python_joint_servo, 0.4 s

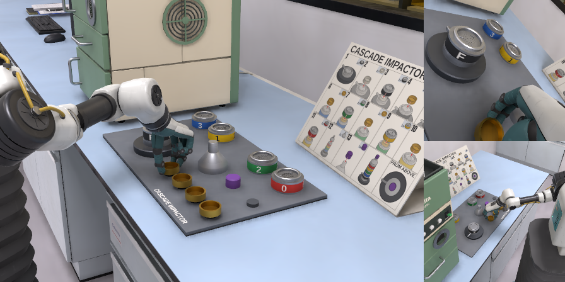R joints -24 41 115 24 -50 21, 349 -378 36, -1 0 -100, 100 0 -1, 38, tips 15 19 124, 24 72 126, 6 72 125, -10 40 63, -21 39 57. Torso joints 417. Base. Camera -551 -1095 581, 77 51 -39, 56 -83 0
arm.servo_j([-0.423, 0.717, 2.008, 0.424, -0.874, 0.369])
arm.gripper.move(0.038)
arm.move_thumb(0.015, 0.019, 0.124)
arm.move_index(0.024, 0.072, 0.126)
arm.move_middle(0.006, 0.072, 0.125)
arm.move_ring(-0.010, 0.040, 0.063)
arm.move_little(-0.021, 0.039, 0.057)
torso.move(0.417)
base.move(0.000, 0.000, 0.000)

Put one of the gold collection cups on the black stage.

arm.servo_j([-0.379, 0.713, 2.093, 0.407, -0.983, 0.402])
arm.gripper.move(0.023)
arm.move_thumb(0.016, 0.037, 0.121)
arm.move_index(0.023, 0.061, 0.124)
arm.move_middle(0.006, 0.062, 0.122)
arm.move_ring(-0.010, 0.040, 0.059)
arm.move_little(-0.021, 0.040, 0.054)
